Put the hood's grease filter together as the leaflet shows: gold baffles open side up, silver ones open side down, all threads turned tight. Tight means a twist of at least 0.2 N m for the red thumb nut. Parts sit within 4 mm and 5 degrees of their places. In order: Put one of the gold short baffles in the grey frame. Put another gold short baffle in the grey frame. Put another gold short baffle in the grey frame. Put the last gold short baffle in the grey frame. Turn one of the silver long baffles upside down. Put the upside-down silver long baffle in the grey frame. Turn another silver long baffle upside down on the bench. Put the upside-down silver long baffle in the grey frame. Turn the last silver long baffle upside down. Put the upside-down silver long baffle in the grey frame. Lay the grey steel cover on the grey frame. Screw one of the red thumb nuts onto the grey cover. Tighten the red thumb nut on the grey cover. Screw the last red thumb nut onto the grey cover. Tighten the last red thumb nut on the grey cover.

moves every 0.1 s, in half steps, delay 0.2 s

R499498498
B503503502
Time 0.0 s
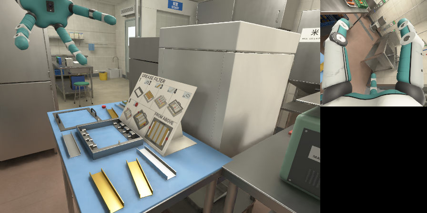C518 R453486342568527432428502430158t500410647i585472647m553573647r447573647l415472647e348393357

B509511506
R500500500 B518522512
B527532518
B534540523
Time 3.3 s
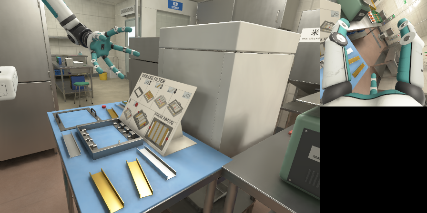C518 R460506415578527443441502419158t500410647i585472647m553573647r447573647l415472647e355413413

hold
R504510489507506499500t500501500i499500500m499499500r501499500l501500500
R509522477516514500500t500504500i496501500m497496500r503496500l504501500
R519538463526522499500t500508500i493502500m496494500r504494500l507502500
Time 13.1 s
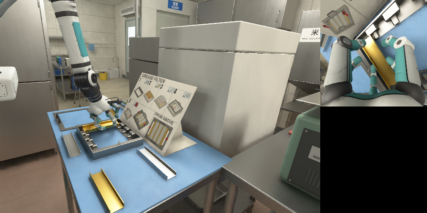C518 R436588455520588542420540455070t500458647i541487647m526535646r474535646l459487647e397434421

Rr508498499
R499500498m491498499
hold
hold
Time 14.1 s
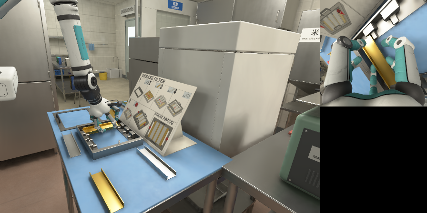C518 R436590455520589542420540455070t500458647i541487647m526535647r474535647l459487647e398436421

hold
R500498500t500497500i502499500m493500498r508500498l498499500
Rt500494500i505498500m495504499r506504499l495498500
R503496500t500491500i509497500m498507499r503508499l491497500
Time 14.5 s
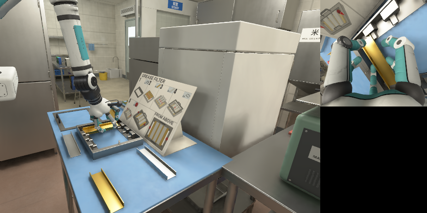C518 R436590455520588542420540455070t500457647i541487647m525535647r474535647l459487647e398436421

R503494500t500492500m499509499r501509499
R503492500m500507499r501508499
R503492500m500505499r500505499
R502490499m501503500r500503500
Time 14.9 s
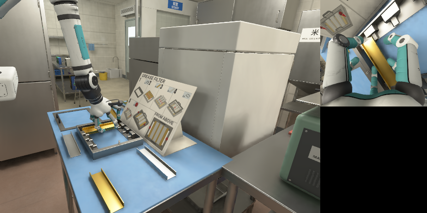C518 R437590456520588542420540455085t500448647i549484647m527542646r473543646l451484647e398436421

R502490499i501500500m500502500r500502500l499500500
R500492500m502499501r498499501
Rm503497501r496497501
R499498498r496496501
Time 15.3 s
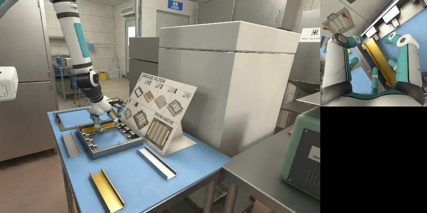C518 R437588456520588542420540455091t500447647i550484647m527546646r473547646l450484647e397435421

Rm502498500
R499496498
R499478498
R499458498501500502500
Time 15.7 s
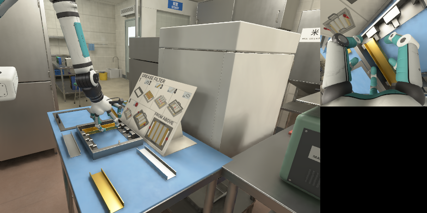C518 R437588456520588542420540455090t500447647i550484647m531543647r469543647l450484647e397435421

R499438498
R497428505
R492430525503496503500
R488444547508492506500
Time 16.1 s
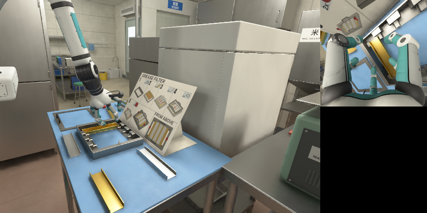C518 R437578456520588542420540455090t500447647i550484647m531543647r469543647l450484647e390429419

R481462576510490512500
R476476602511486517500
R473484614511482519500
R472488615510482521500
